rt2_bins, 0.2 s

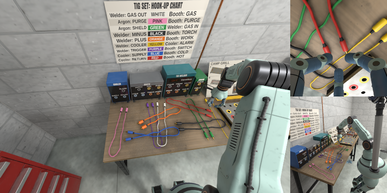R 468 -352 97, -4 -5 -100, 14 -99 4, 26, tips 0 -21 147, 18 11 146, -18 11 146. Base. Head -8 46. Camera 52 199 685, 69 -10 -72, -14 -99 0

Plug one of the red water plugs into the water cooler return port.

0 130 123 117 128 128 101 207 128 128 128 128 128 128 128 128 128 128 128 128 128 128
